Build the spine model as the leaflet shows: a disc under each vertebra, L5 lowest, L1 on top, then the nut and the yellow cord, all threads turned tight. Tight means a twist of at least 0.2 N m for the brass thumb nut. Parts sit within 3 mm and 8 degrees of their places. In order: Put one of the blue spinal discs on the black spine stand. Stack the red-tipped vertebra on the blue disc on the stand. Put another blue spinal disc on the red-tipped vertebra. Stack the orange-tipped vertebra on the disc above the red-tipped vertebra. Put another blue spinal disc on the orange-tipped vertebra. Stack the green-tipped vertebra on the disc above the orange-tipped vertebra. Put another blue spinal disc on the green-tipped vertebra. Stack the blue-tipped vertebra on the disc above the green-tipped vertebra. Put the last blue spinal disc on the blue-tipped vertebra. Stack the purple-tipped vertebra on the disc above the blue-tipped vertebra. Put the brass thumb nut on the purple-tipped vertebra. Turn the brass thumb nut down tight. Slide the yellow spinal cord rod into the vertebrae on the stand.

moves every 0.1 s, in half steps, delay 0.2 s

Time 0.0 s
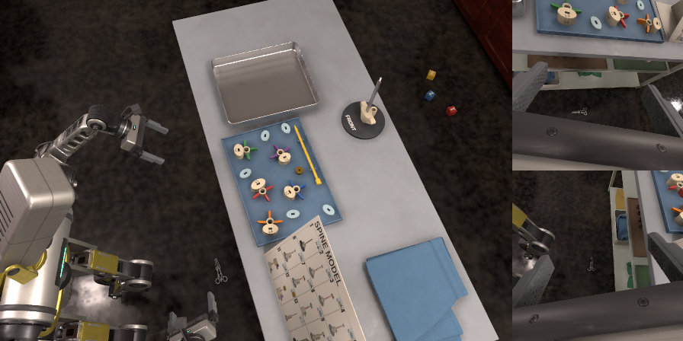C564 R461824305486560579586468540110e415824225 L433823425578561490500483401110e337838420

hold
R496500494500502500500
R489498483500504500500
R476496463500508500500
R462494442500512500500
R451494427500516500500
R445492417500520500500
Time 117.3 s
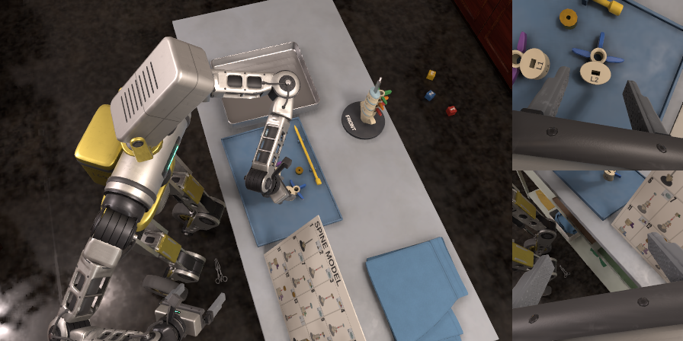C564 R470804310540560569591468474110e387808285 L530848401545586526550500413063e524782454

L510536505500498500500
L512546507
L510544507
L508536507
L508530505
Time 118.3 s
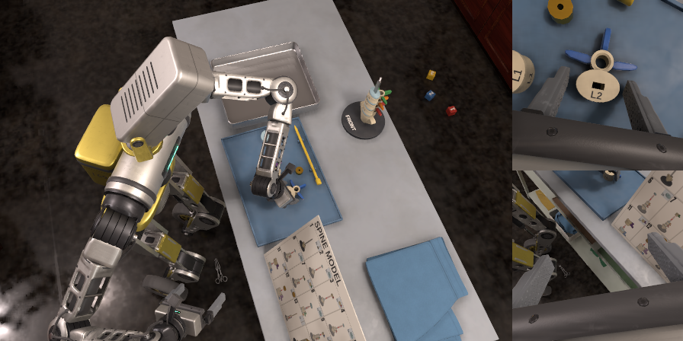C564 R470804310540560569591468474110e387808285 L534864403544586526551500414063e522790454

hold
L500500500500500500460
L500500500500500500460
L500500500500500500460
L500500500500500500490
L500500500500500500490
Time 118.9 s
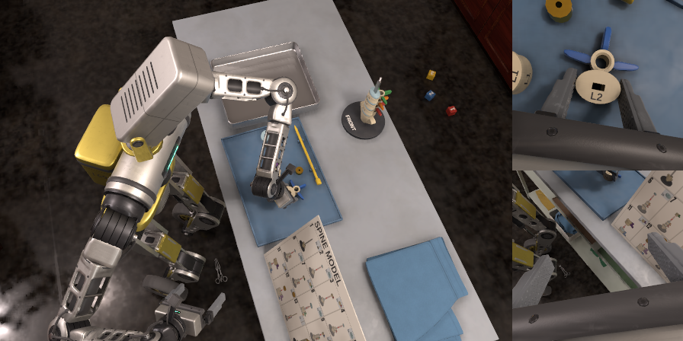C564 R470804310540560569591468474110e387808285 L535864403544586526551500414045e522790454

L500500500500500500490
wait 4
L500488500
L500472500e504482504
L502450502e508464507
L504432504e507462516
L517426515500502502500e504456530
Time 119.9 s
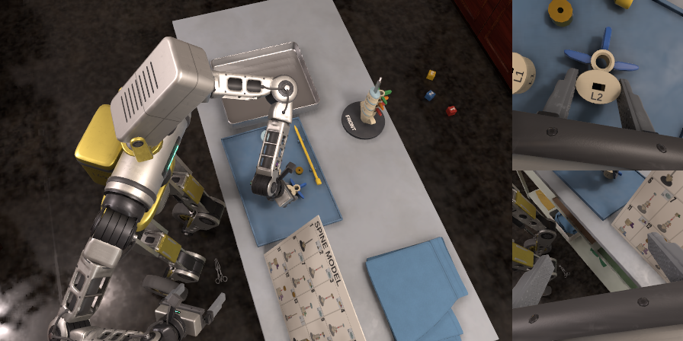C564 R470805310540560569591468474110e387808285 L535856403545586526551500414045e523786455

L534428526
L553434539500504500500
L563442550500506500500
L570446556500506500500
L572446558500506498500
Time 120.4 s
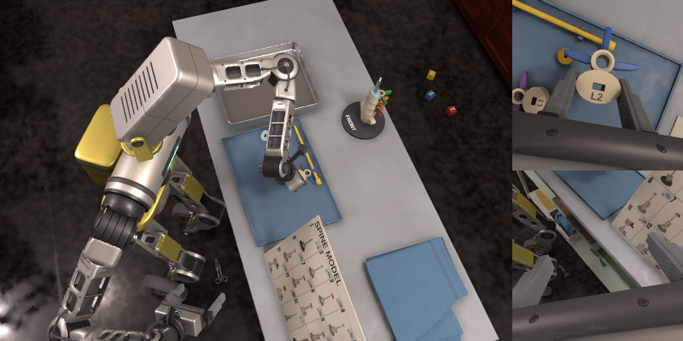C564 R470804310540560569591468474110e387808285 L547838413545586524547500412045e522774468

L572446556500506498500
L572444556502506500500
L570446556502506500500
L572446556500506498500
L572446556500506498500e480474531
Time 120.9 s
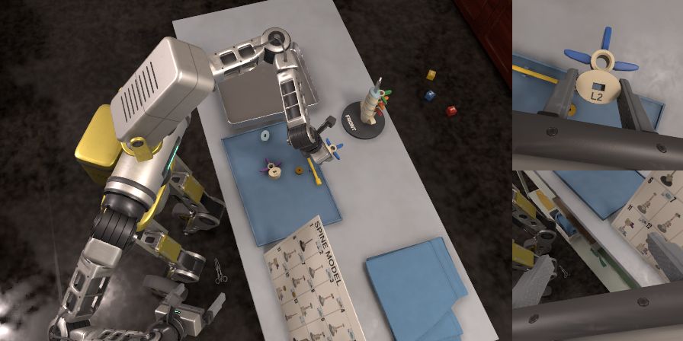C564 R470804310540560569591468474110e387808285 L566824428546586522542500409045e516767482

L572446556500508500500
L570446556500506500500
L570446556500506500500
L570446556500506500500
L570444556500506498500
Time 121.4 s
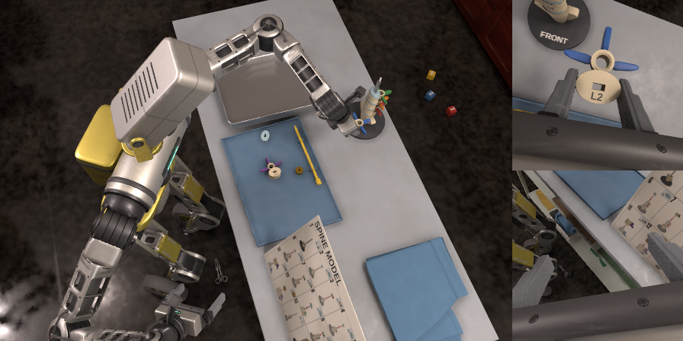C564 R470804310540560569591468474110e387808284 L584810442547586519537500407045e512762488

L565450552502506498500
L559456544502506498500
L542468531
L525480520500502500500
L511490509500502500500
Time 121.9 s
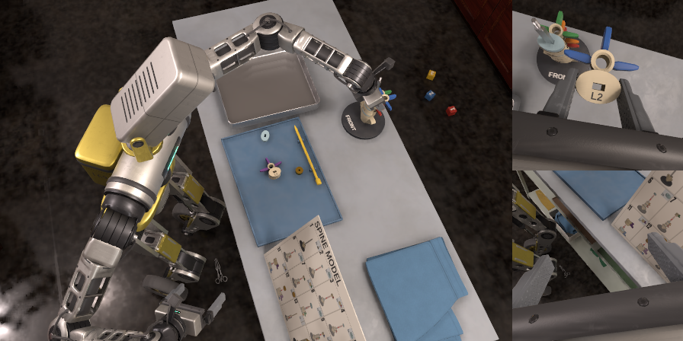C564 R470804310540560569591468474110e387808284 L600798455548586517533500405045e513759485

hold
L500500500
hold
L500500500
L501500510
L503500522
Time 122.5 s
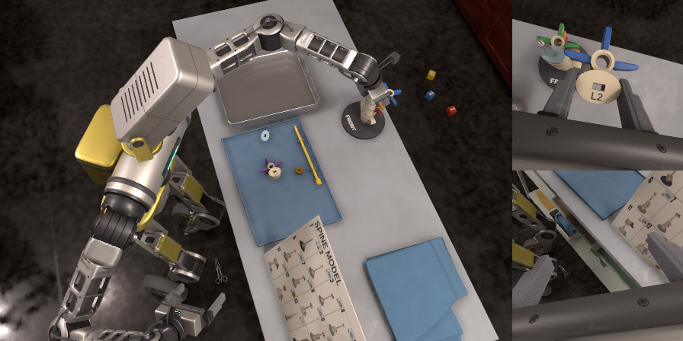C564 R470804310540560569591468474110e387808284 L601797456549586516532500405045e514759485

L506500538
L509500552
L512500561
L512502565
L510502560
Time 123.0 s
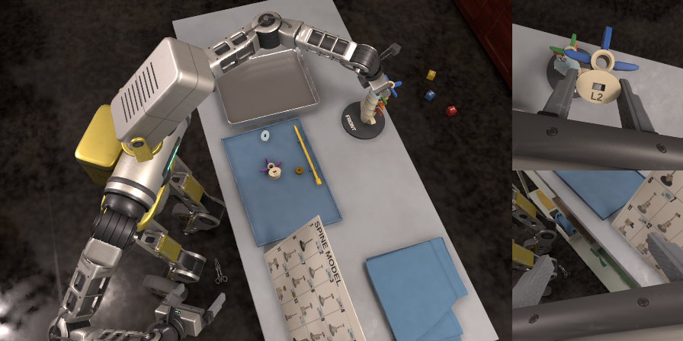C564 R470804310540560569591468474110e387808284 L603797467548586516532500405045e512760488

L507502548
L506506528
L503512514
L500512504
L500510502
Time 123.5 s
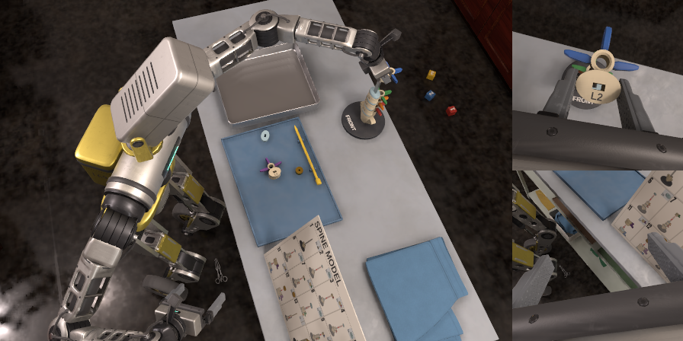C564 R470804310540560569591468474110e387808284 L605799478548586516532500405045e510761490

L500510500
L500512500
L500516500e498498502
L500518498
L500516498
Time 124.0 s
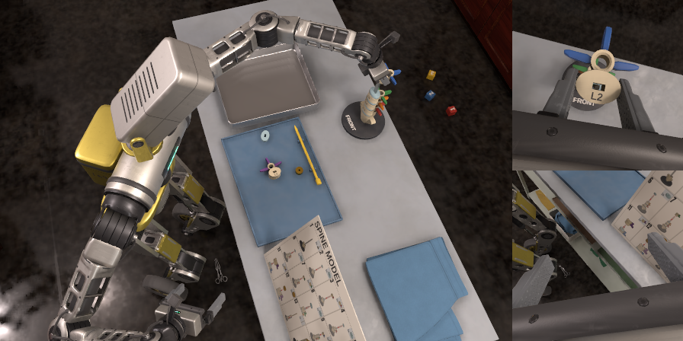C564 R470804310540560569591468474110e387808284 L605802478548586516532500405045e510762491

L500520500
L500520502
L500522500
L500536500
L500548500
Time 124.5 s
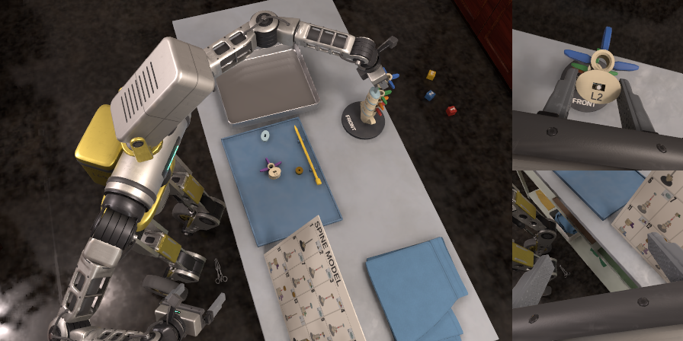C564 R470804310540560569591468474110e387808284 L605807478549586516532500405045e510763491

L500548500
L500540500
L500530500
L500520500
hold
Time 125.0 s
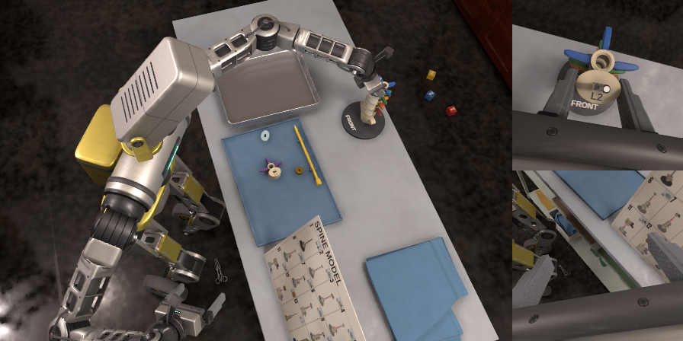C564 R470804310540560569591468474110e387808284 L605819478549586516532500405045e510767492

L500502500
hold
hold
L500502500500500500516
hold
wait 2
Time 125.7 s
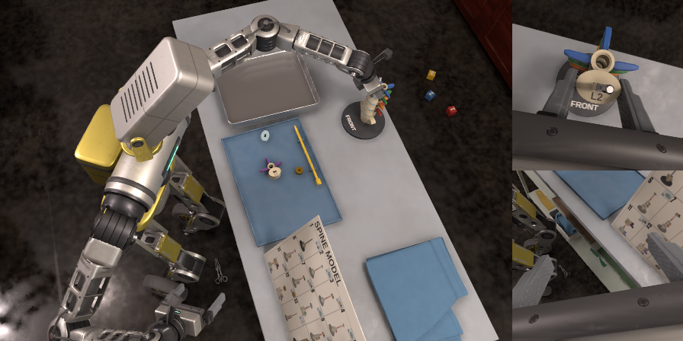C564 R470804310540560569591468474110e387808284 L605820478549586516532500405061e510768492

L496494498
L488486497
L474472494
L459458487500502500500
L443460484500506502491
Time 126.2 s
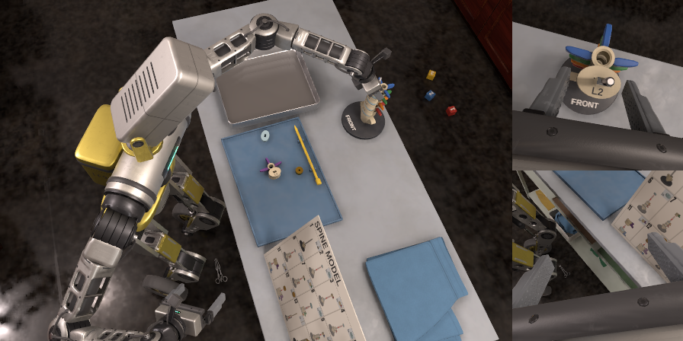C564 R470804310540560569591468474110e387808284 L602817477549586516532500405061e508767494

L429476486500510502500
L415498489500516502500
L405520492500522504500
L401536492498526504500
L401542494498528504500
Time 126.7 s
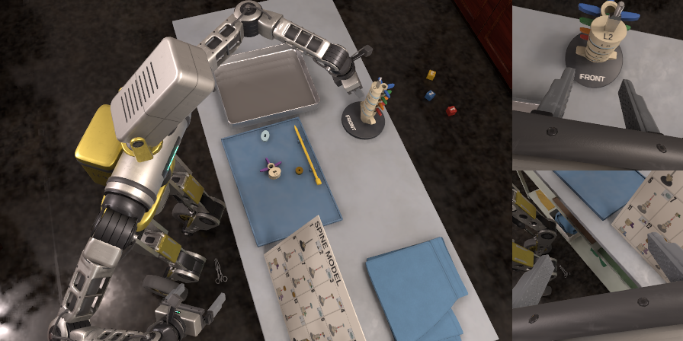C564 R470804310540560569591468474110e387808284 L579814474550586510518501402052e494767507

L399542494500530504500
L399540492500528504500
L399540492498528504500
L399542494498528504500e413510523
L399542494500528506500e411512518
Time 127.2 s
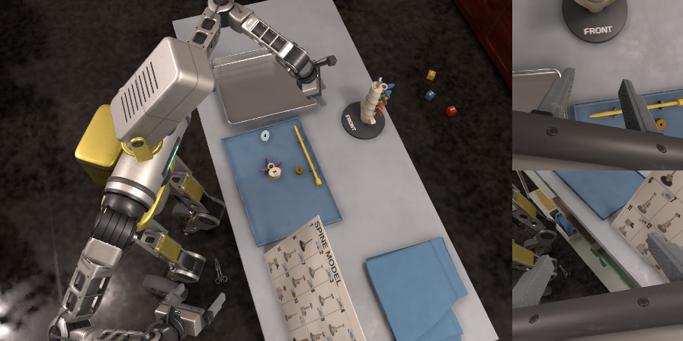C564 R470804310540560569591468474110e387808284 L552824472548587496491501400052e472770518

L399540494500528506500e411510514
L403542490498528504500
L405552488498524504500
L419558483500518502500
L438564476500514502500
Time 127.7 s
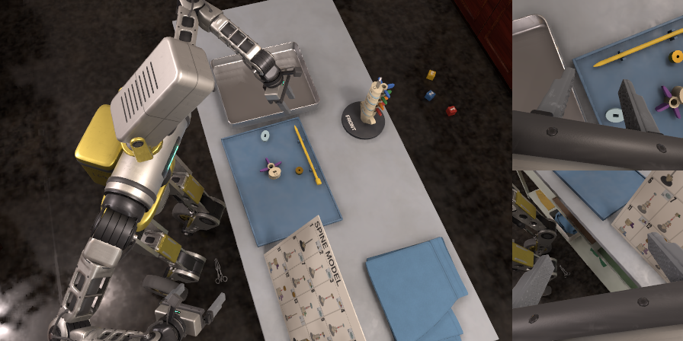C564 R470804310540560569591468474110e387808284 L528835470544589486469500405052e449771521

L458558477e498502498
L477542483
L489522489
hold
hold
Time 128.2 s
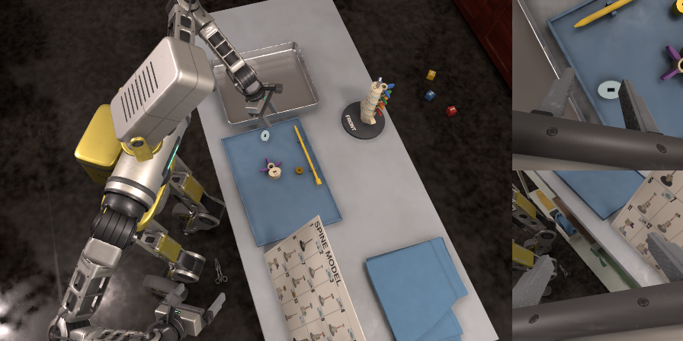C564 R470804310540560569591468474110e387808285 L518848465542589483464500407052e447771521

hold
hold
L496510496
L491520491
L487532483
L483540477
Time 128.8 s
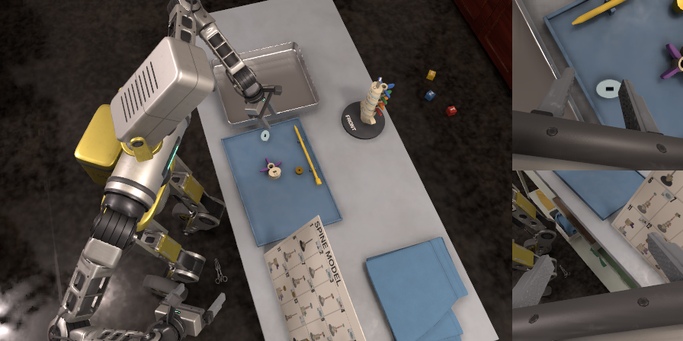C564 R470804310540560569591468474110e387808285 L517850464542589484464500407052e449772521

L483542479e544502497
L487538483e552494497
L493534488
L500528494
L504524498
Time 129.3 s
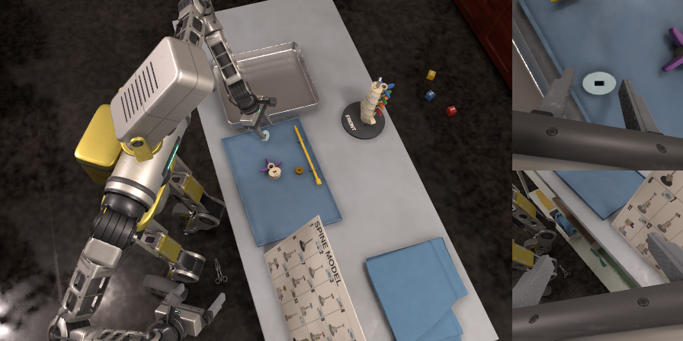C564 R470804310540560569591468474110e387808285 L514861459542589483464500407052e460772520

L502520498
L502510498
hold
hold
L500500500500500498460
